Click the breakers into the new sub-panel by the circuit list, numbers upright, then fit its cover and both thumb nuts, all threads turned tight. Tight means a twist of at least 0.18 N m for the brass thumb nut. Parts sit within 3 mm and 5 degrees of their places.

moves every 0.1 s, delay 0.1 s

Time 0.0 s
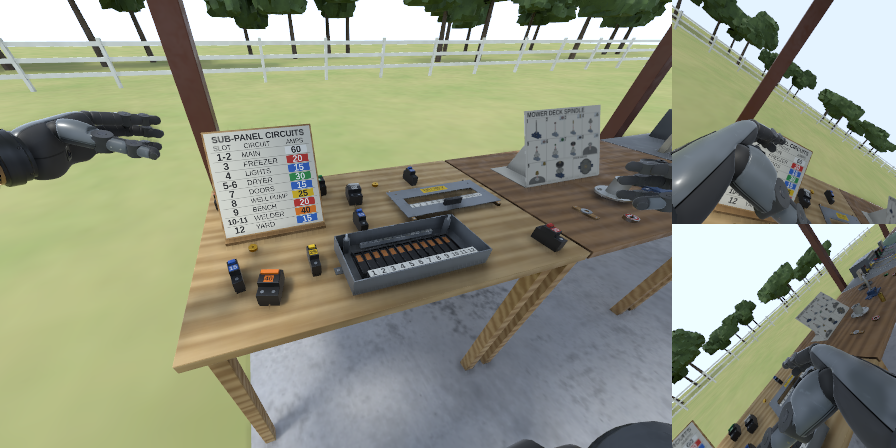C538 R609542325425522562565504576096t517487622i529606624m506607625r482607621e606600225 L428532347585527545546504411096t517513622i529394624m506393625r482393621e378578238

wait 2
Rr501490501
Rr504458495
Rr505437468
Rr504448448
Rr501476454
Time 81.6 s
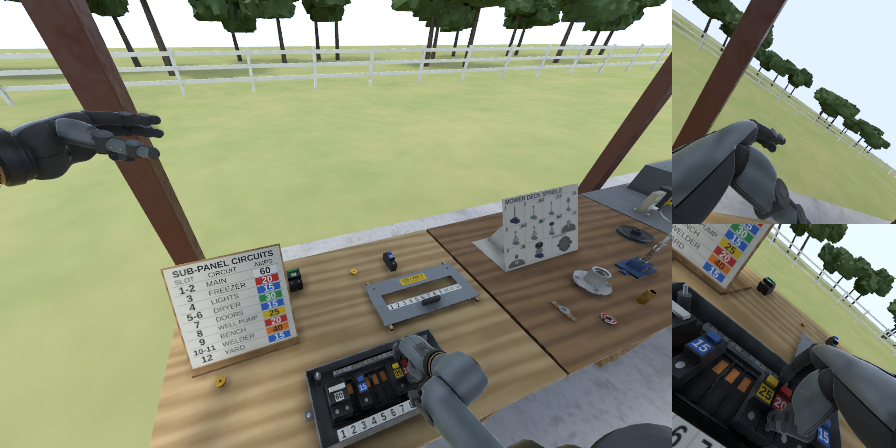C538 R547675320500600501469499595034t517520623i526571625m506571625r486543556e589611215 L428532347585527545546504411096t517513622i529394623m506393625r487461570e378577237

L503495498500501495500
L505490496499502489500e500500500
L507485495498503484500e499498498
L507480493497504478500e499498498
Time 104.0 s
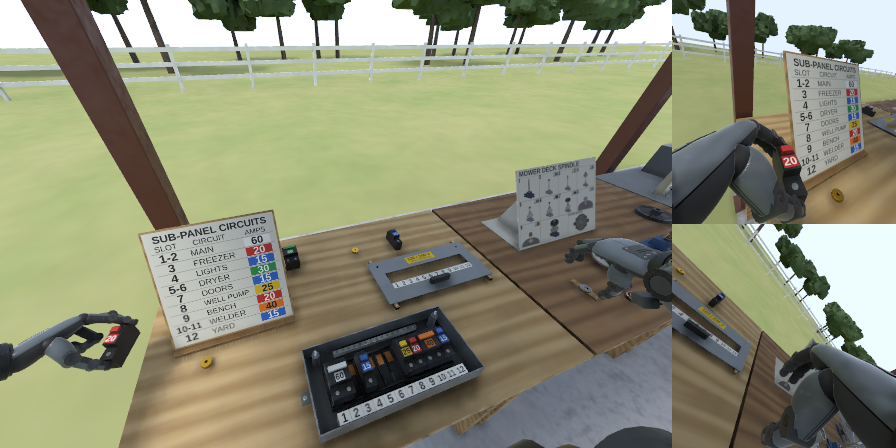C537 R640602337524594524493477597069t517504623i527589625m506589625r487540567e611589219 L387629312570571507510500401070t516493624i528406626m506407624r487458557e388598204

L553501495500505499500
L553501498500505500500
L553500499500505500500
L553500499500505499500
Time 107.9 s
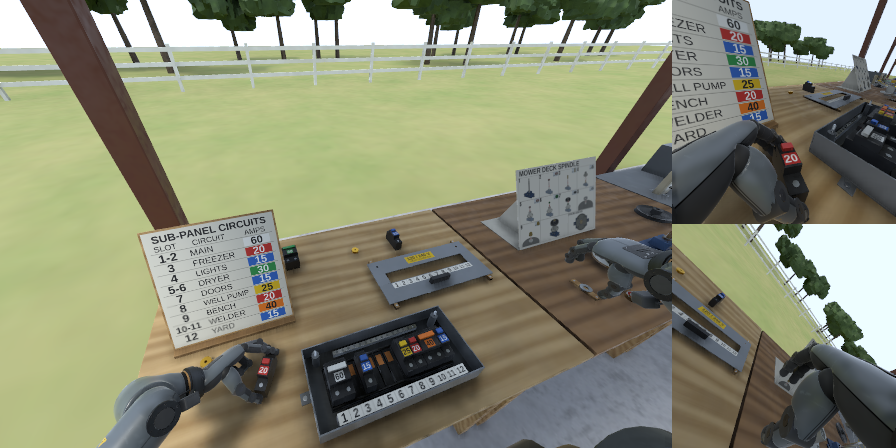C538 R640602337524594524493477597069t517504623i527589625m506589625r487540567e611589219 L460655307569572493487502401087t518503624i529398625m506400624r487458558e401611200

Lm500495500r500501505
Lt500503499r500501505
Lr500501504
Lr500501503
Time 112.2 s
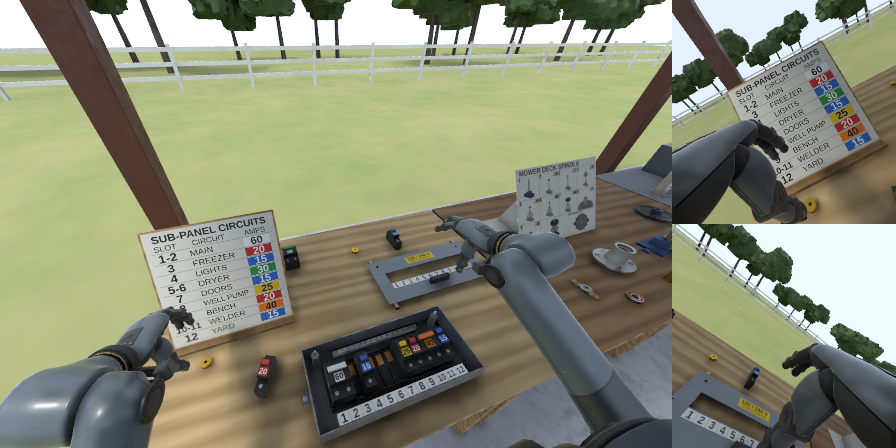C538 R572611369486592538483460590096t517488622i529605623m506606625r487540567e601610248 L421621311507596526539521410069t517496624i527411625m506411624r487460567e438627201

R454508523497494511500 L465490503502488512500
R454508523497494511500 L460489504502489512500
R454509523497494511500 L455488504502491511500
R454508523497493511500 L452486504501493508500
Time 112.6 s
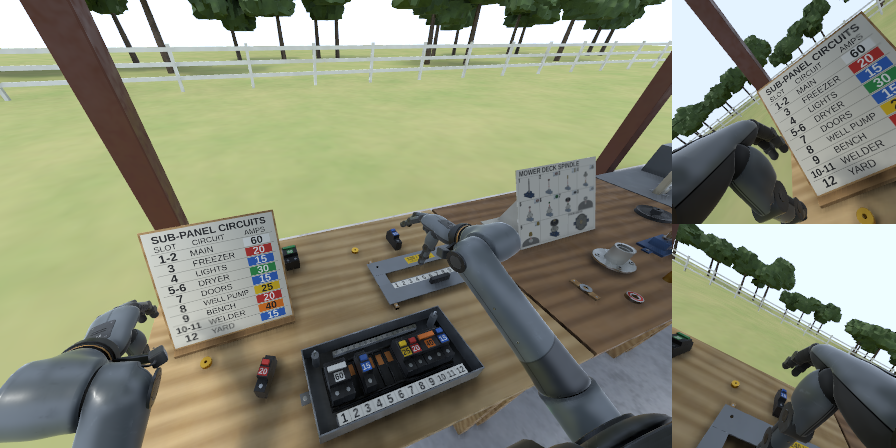C538 R551614379468590531481462590096t517488622i529605623m506606625r487540567e595614262 L404616312485595528548532418069t517496624i527411625m506411624r487460567e433627205

R454508523497494511500 L451486504501496504500
R454509523497494511500 L453487504501498502500
R454509523496494511500 L461489503
R455509523496494511500 L472492502
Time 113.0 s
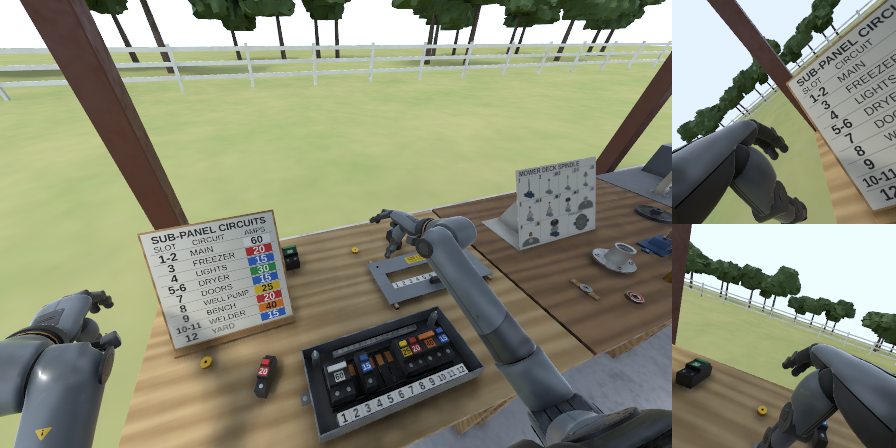C538 R530618389451585522478464591096t517488622i529605623m506606625r487540567e586615276 L384611314481594528550534420069t517496624i527411625m506411624r487460567e424625211

R455510523494495510500 L485496500
R455510524492495509500 L495498500
R455511524489495508500
R455513524487496507500
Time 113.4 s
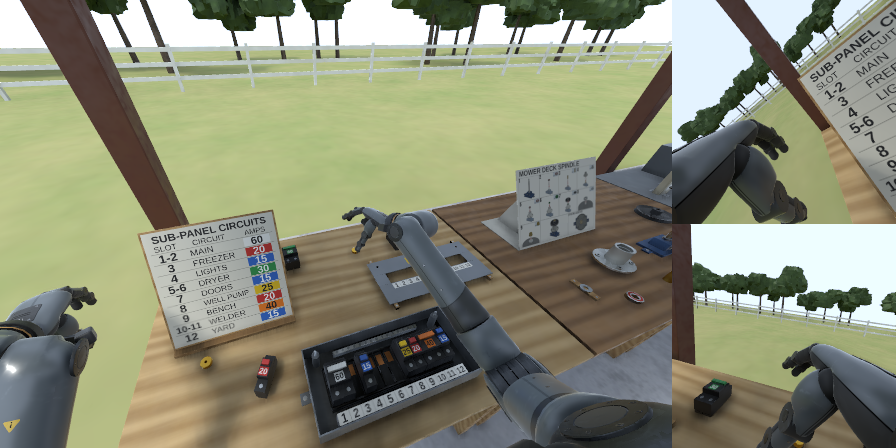C538 R512622398440579510475470592096t517488622i529605623m506606625r487540567e578614287 L380609314480594528550534420069t517496624i527411625m506411624r487460567e422625212

R455514524485496505500
R456514524483496504500
R458515520484497503500
R461518514487498502500
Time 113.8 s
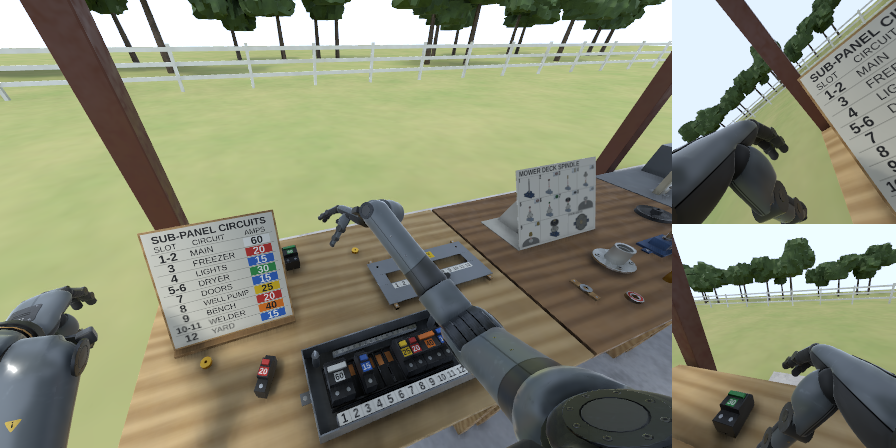C538 R490629408434573485470493595096t517488622i529605623m506606625r487540567e558603307 L380609314480594528550534420069t517496624i527411625m506411624r487460567e422625212

R466521506492499501500
R472523499496500501500
R477524495
R478524493500500500500
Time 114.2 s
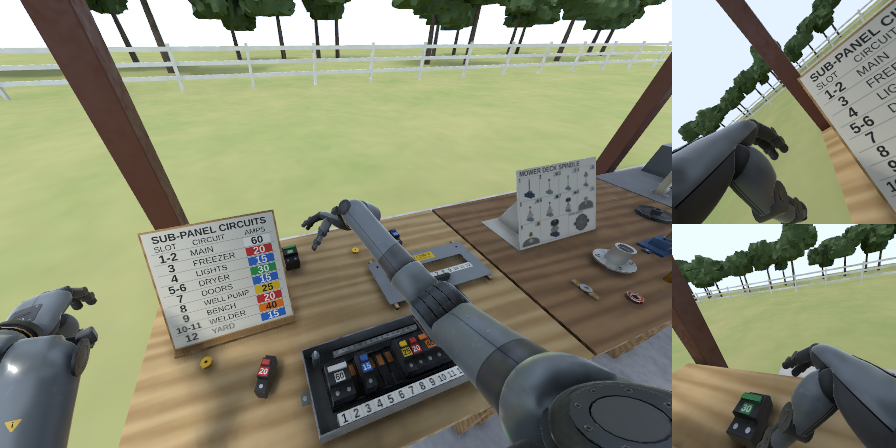C538 R479637409433571478469500595096t517488622i529605623m506606625r487540567e549598311 L380610314480594528550534420069t517496624i527411625m506411624r487460567e422625212

R480522494
R483517495
R490511496
R497505498
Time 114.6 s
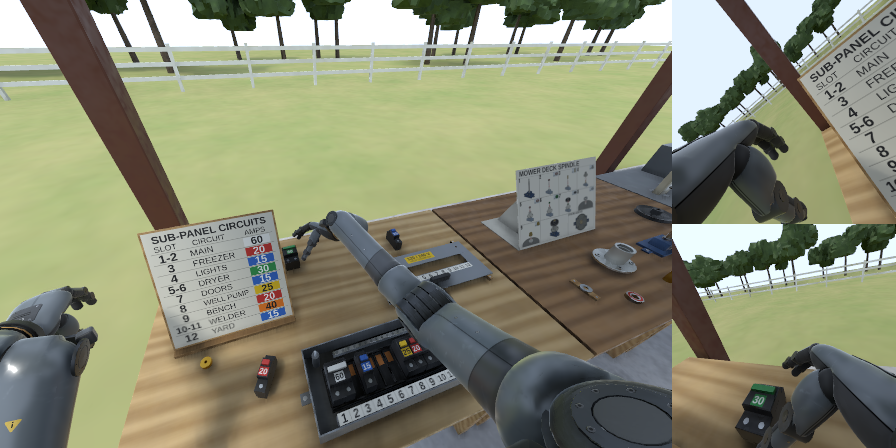C538 R470646406433571478469500595096t517488622i529605623m506606625r487540567e542598311 L380610314480594528550534420069t517496624i527411625m506411624r487460567e422625212

hold
hold
hold
hold
R497502499i500498501
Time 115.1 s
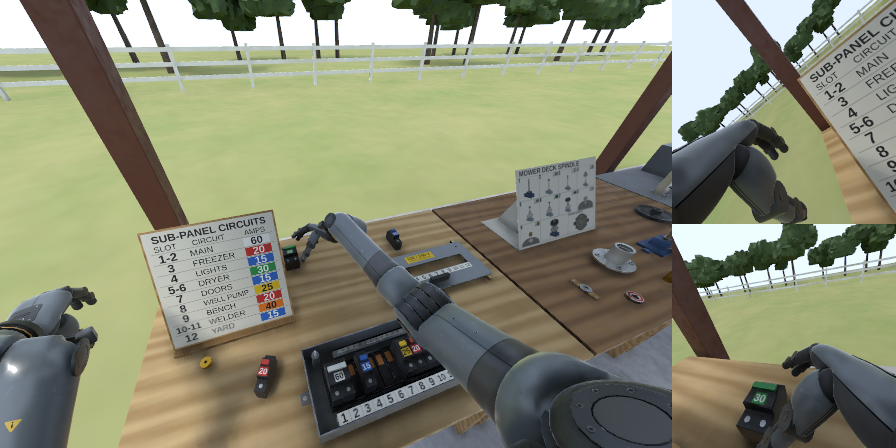C538 R470646406433571478469500595096t517488622i529605623m506606625r487540567e541598311 L380609314480594528550534420069t517496624i527411625m506411624r487460567e422625212

R494505497t500504501i500496501m500498500
R490509496t500501501i500498501
R489512495t500504501i500497501
R488512495t500499500i500501500
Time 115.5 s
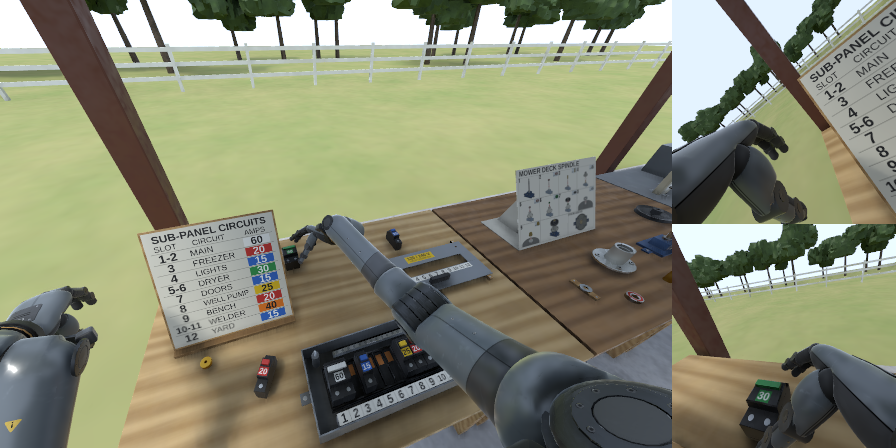C538 R467649405433571478469500595096t517490623i529603624m506605625r487540567e539598310 L380609314480594528550534420069t517496624i527411625m506411624r487460567e422625212

R489510496
R494506498
hold
hold
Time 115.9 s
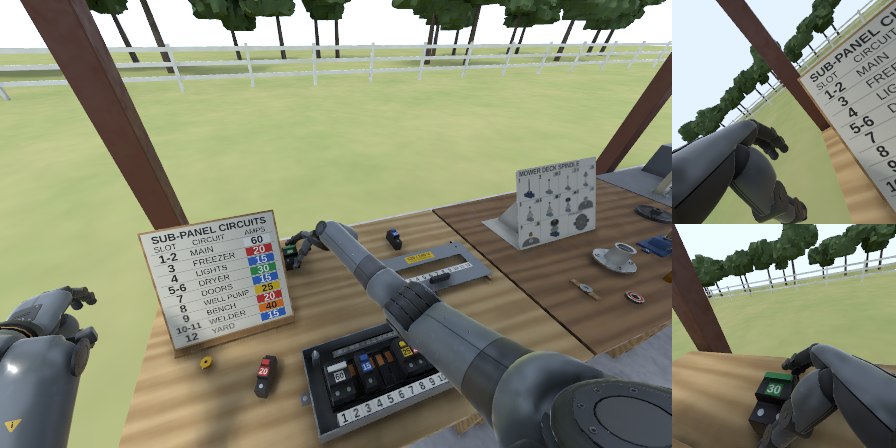C538 R464653403433571478469500595096t517490623i529603624m506604625r487540567e536597311 L380610314480594528550534420069t517496624i527411625m506411624r487460567e422625212

R500499500
hold
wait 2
R500499500
hold
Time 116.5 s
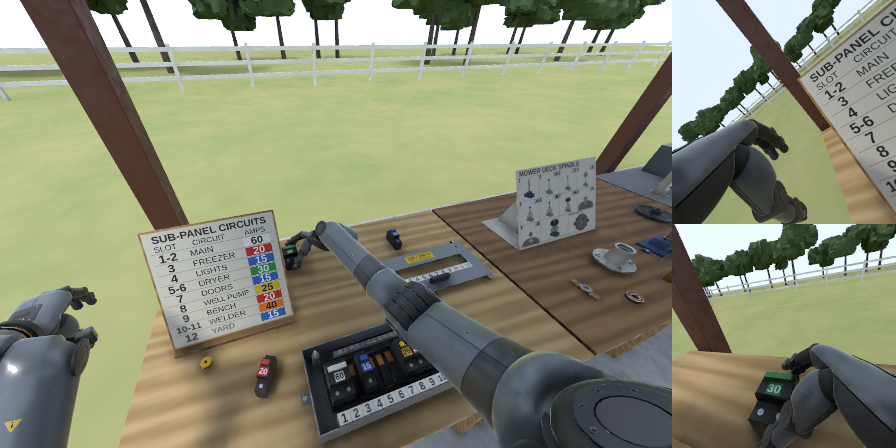C538 R463652403433571478469500595096t517490623i529603624m506604625r487540567e536597311 L380609314480594528550534420069t517496624i527411625m506411624r487460567e422625212

hold
R500500500
hold
R499501500t500506501i500495500m500496500
R497503499
R496503499i500495500m500496500
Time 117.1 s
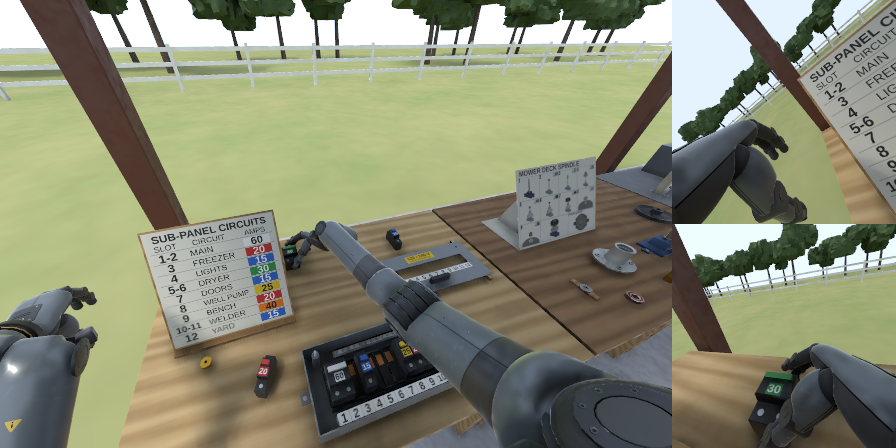C538 R463653403433571478469500595090t517493623i528599625m506602625r487540567e535596311 L380609314480594528550534420069t517496624i527411625m506411624r487460567e422625212

R497502499i500496500m500495500
Rt500497500i500495500
R500502500i500495500m500495500
Ri500495500m500495500
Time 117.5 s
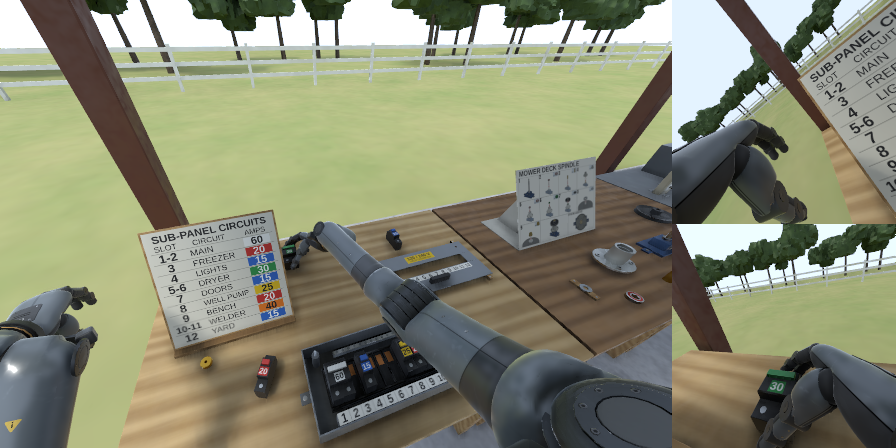C538 R462653403433571478469500595085t517494624i528594625m506597625r487540567e535596311 L380609314480594528550534420069t517496624i527411625m506411624r487460567e422625212

Ri500501500m500495500
R500499499i500501500m500495500
Rm500495500
R501499500t500502501m500499500
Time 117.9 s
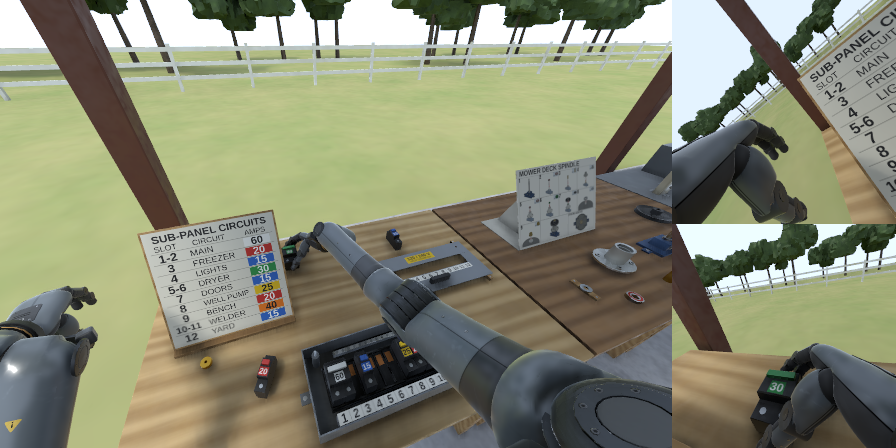C538 R462654403433571478469500595084t517491623i528593625m506591625r487540567e535596311 L380609314480594528550534420069t517496624i527411625m506411624r487460567e422625212

Rt500514503i500493501m500495500r500500499
Rt501528503i499486501m500489499r500500497
R500499500t501536501i499482500m500484498
R500499500t501531500m500483497r500500497
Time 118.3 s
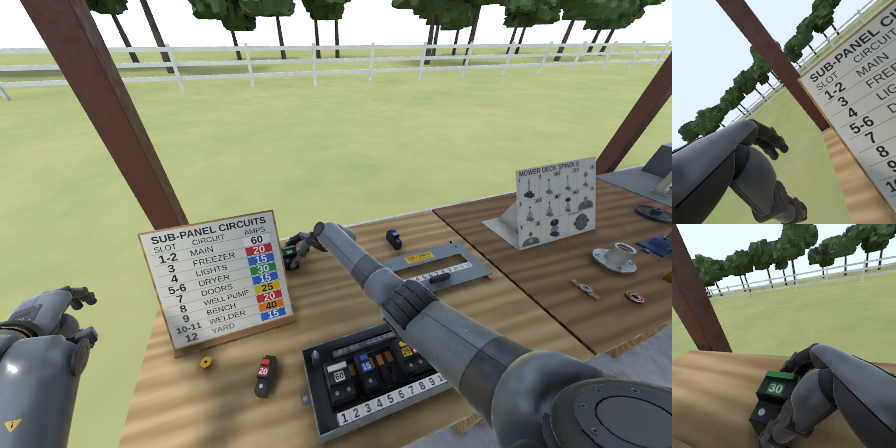C538 R462653403433571478469500595072t517501625i527590625m506589625r487540565e535596311 L380609314480594528550534420069t517496624i527411625m506411624r487460567e422625212

Ri499483499m500482497r500500497
R500499500r500500497
R500498500r500500497
R500493500r500500497
R500485500
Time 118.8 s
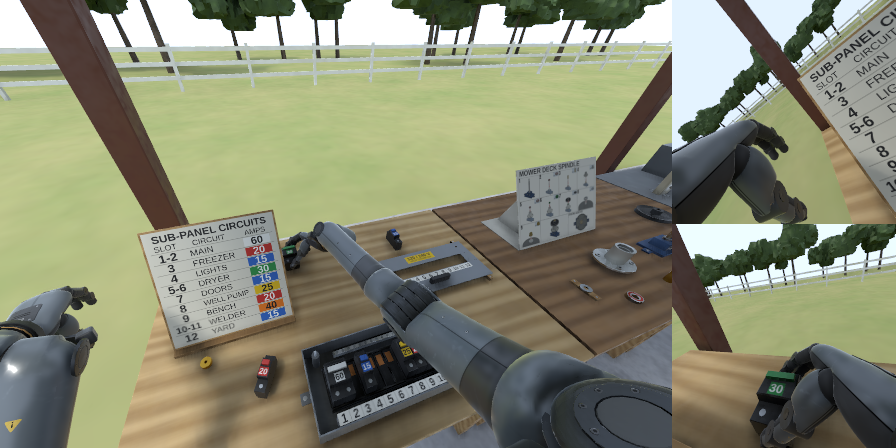C538 R462653403433571478469500595070t516502625i527589625m506589625r487540560e535597310 L380610314480594528550534420069t517496624i527411625m506411624r487460567e422625212

R500475499t503528500r500501498
R501466499
R502461498
R505461495r500501499
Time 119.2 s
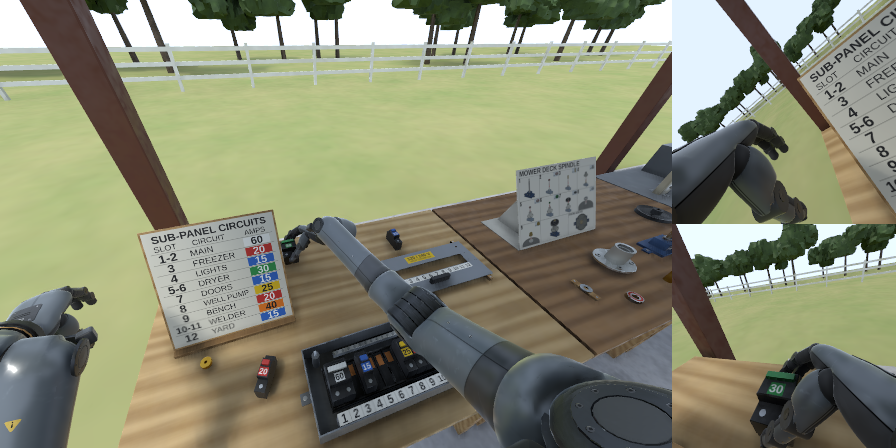C538 R462643403433571478469500595070t516502625i527589625m506589625r487541558e539599309 L380610314480594528550534420069t517496624i527411625m506411624r487460567e422625212

R511468489
R521479480
R529489472
R535495467
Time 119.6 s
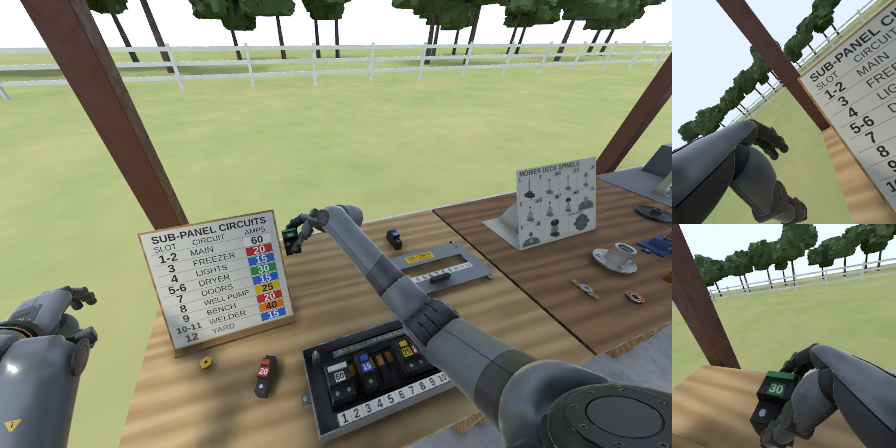C538 R469630397433571479470500595070t516502625i527589625m506589625r487542557e551608302 L380610314480594528550534420069t517496624i527411625m506411624r487460567e422625212

R538499464
R539500462t504528499r500501499
R536502465
R532506468
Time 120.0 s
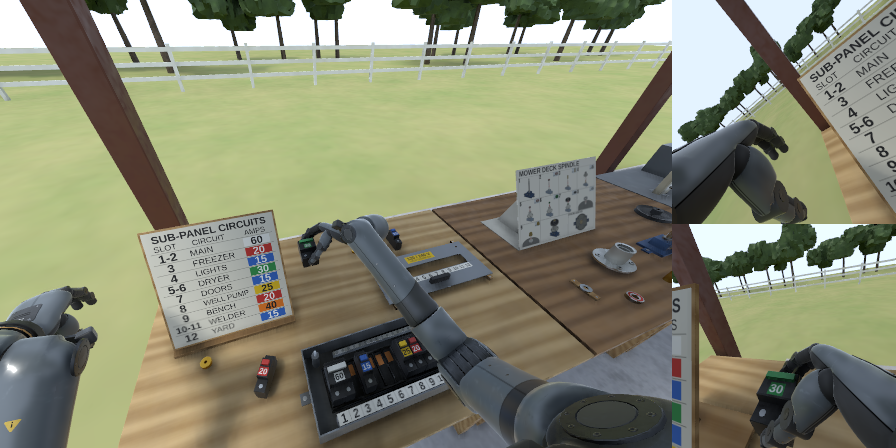C538 R485629381433571479470500595070t516501625i527588625m506588625r486543557e565617288 L380609314480594528550534420069t517496624i527411625m506411624r487460567e422625212

R525514476500500500500
R515525485
R507528494
R502526498
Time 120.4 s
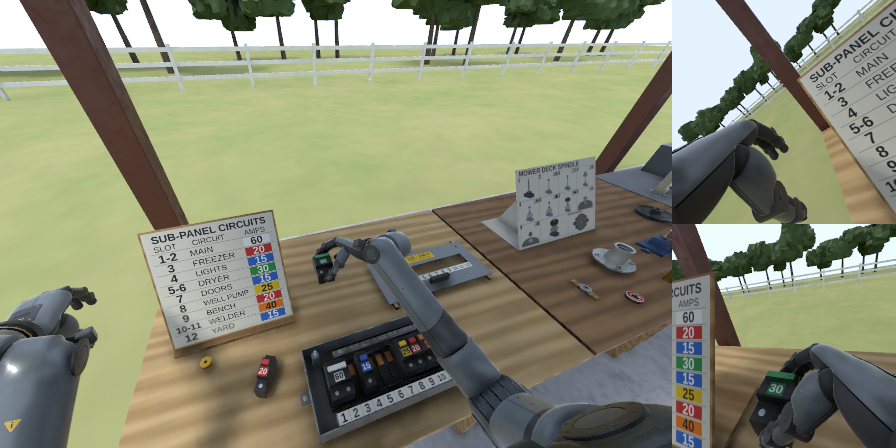C537 R494637372433571479470500595070t517501625i527588625m506588625r486543556e570621278 L380609314480594528550534420069t517496624i527411625m506411624r487460567e422625212

R501517500
R501508500
hold
hold
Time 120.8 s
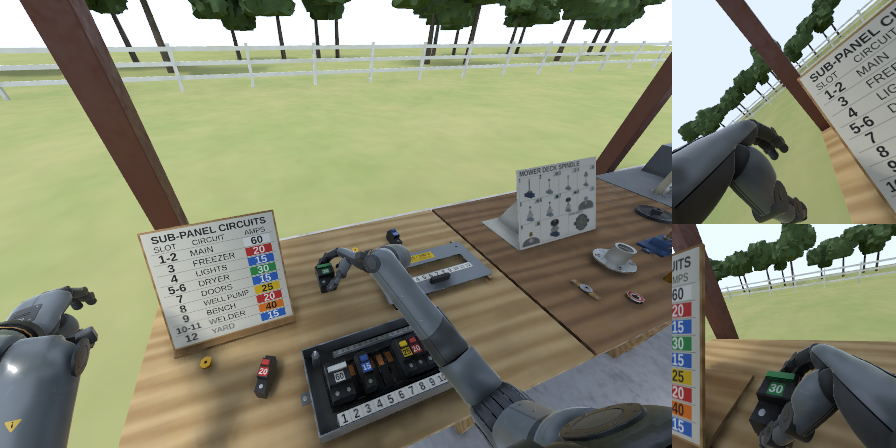C538 R494643372433571479470500595070t517501625i527588625m506588625r486543556e570621277 L380609314480594528550534420069t517496624i527411625m506411624r487460567e422625212

hold
R499508500500500501500
R499517501501500501500
R500520501502499501500
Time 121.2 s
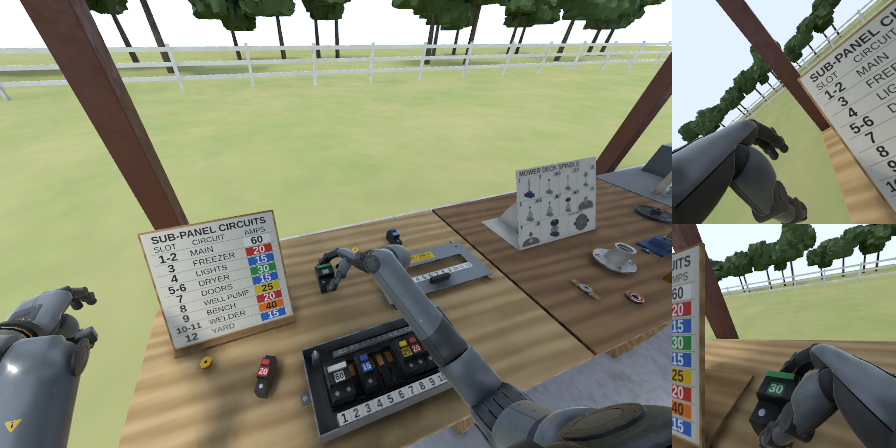C538 R494646372432571479470499595070t517501625i527588625m506588625r486543556e570622277 L380610314480594528550534420069t517496624i527411625m506411624r487460567e422625212

R500517501
R500513500501500500500
R500509500
hold
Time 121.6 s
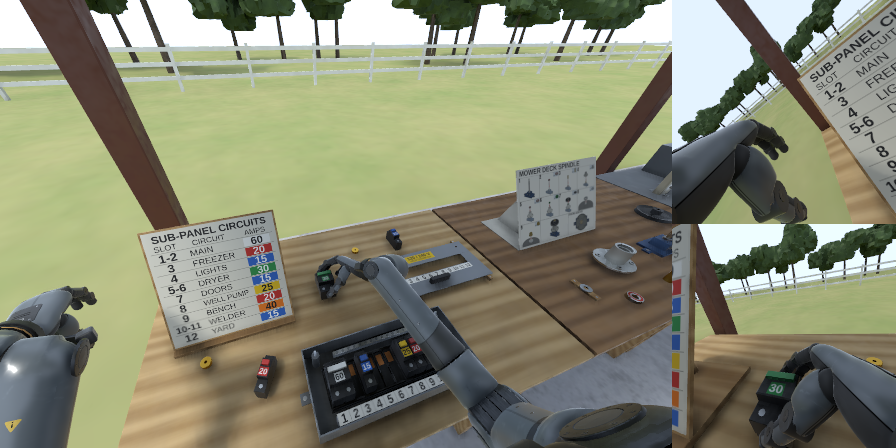C538 R494653373432571480469497595070t517501625i527588625m506588625r486543556e569622276 L380609314480594528550534420069t517496624i527411625m506411624r487460567e422625212

hold
Rt501529500
hold
R500501500t500522501i499489500m500488499
Rt500507501i500496500m500496500
Rt500499500i500501500m500501500
Rt500499500i500501500m500501500
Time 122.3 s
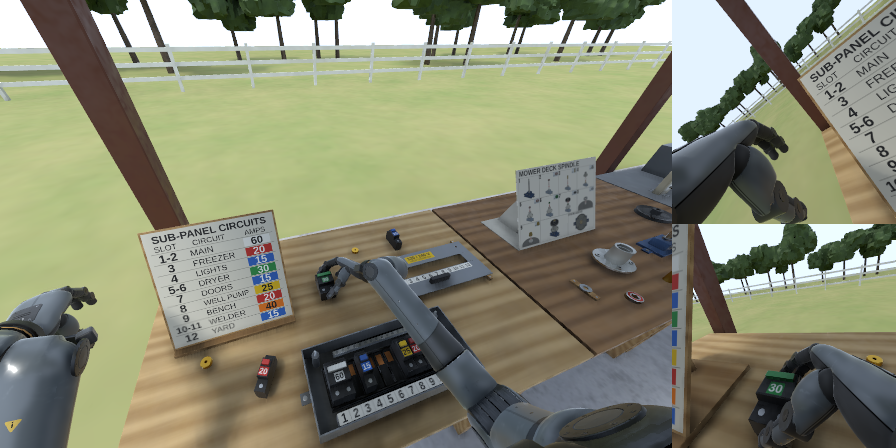C537 R494653373432571480469497595072t518500625i527589625m506588625r486543556e569622277 L380609314480594528550534420069t517496624i527411625m506411624r487460567e422625212

R500500500t500499500i500502500m500502500
Rt499498500i500502500m500502500
Rt499495499i501507500m500507500r500499502
Rt499490498i501510500m500515500r500499505
Rt499490497m500513500r500499505
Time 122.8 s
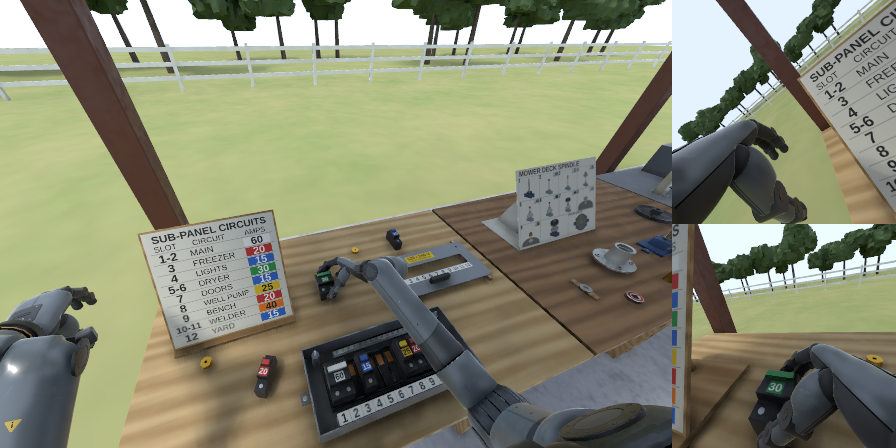C538 R494653373432571480469497595083t518495624i528595625m506594625r487542557e569622277 L380609314480594528550534420069t517496624i527411625m506411624r487460567e422625212

Rt499494498i501507499r500499505
Rr500499505
Rt500501500r500499505
Rt500501501
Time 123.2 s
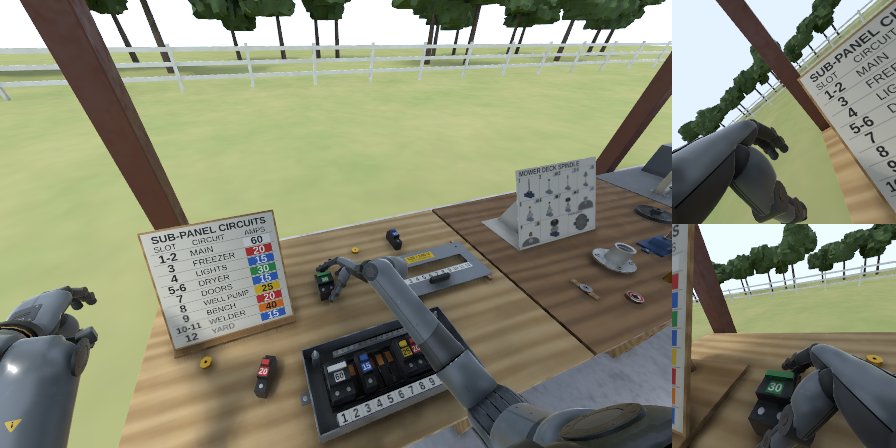C538 R494653373432571480469497595096t517488622i529604624m506605625r487541563e569622277 L380609314480594528550534420069t517496624i527411625m506411624r487460567e422625212

hold
hold
hold
hold
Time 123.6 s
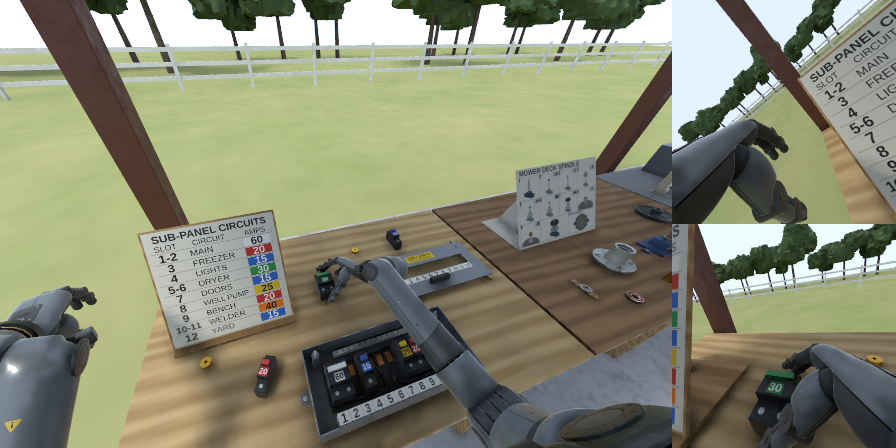C538 R494653373432571480469497595096t517489622i529605624m506605625r487541566e569622277 L380609314480594528550534420069t517496624i527411625m506411624r487460567e422625212

hold
R500498499
R501493500
R502486500
R503478501
R503473501
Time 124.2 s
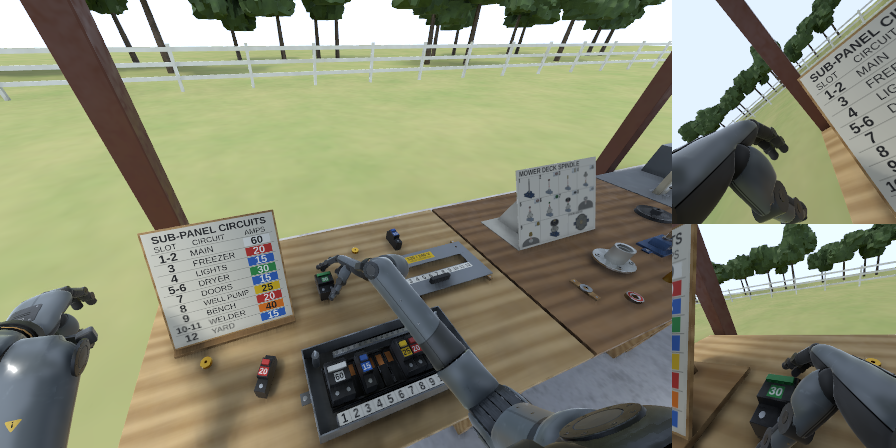C538 R494650373432571480469497595096t517489622i529605624m506605625r487541566e570622277 L380609314480594528550534420069t517496624i527411625m506411624r487460567e422625212

R503471501
R504471501
R504476500
R502482500
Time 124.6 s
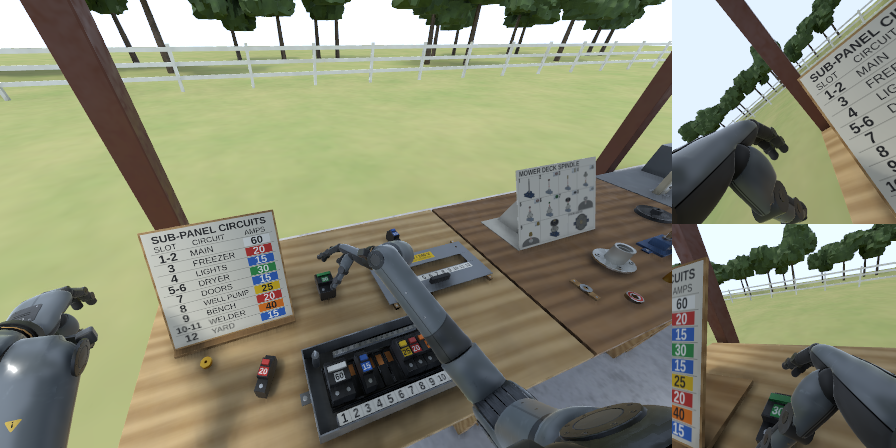C538 R496637374432571480469497595096t517489622i529605624m506605625r487541566e572620279 L380609314480594528550534420069t517496624i527411625m506411624r487460567e422625212

R501490500
hold
hold
hold
hold
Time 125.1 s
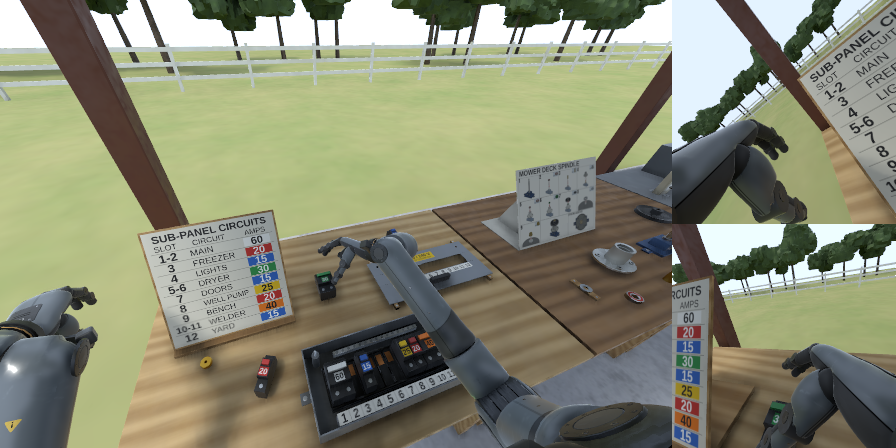C538 R496633373432571480469497595096t517489622i529605624m506605625r487541566e573620279 L380609314480594528550534420069t517496624i527411625m506411624r487460567e422625212

R502493502502500499500t500510501i499495501m500496500
R506487505504500498500t500515502i499489501m500490500
R514486511509501496500t500513501i499487501m500489500
R520490517514502494500t500504500i499490500m500489500
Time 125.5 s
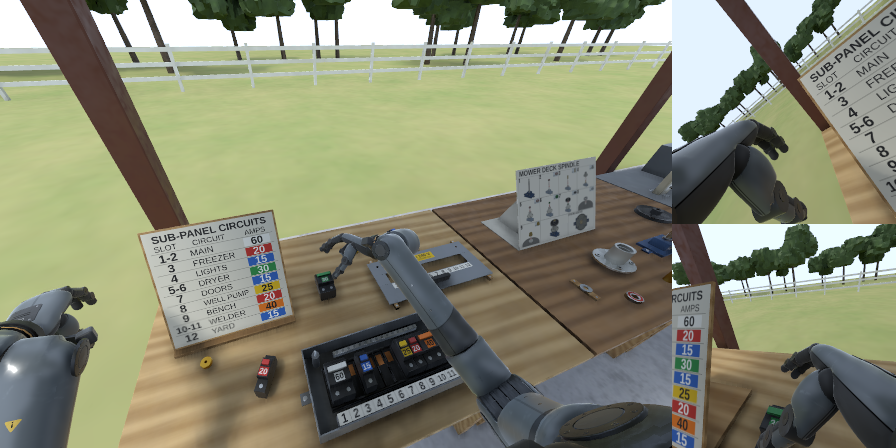C538 R500629376434574486470492595077t517501624i528594625m506597625r487541566e574619280 L380610314480594528550534420069t517496624i527411625m506411624r487460567e422625212

R524493520516502493500t500503500i500497500m500496500
R526494521516502492500i500498500m500496500
R527494522516503491500t500509500
R529495524515503490500t500501500i500500499
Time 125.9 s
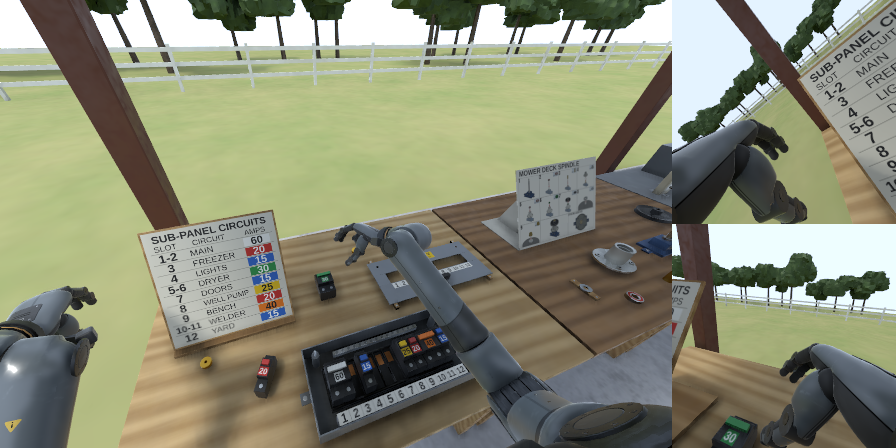C538 R511627386444582507471473592068t517505624i527590625m506591625r487541566e578617281 L380609314480594528550534420069t517496624i527411625m506411624r487460567e422625212

R530496526512504487500t500506500i500498500m500496499
R532496529510505485500t500496500i500500499m500499500
R533498530507505484500
R532500530504505484500i500501500
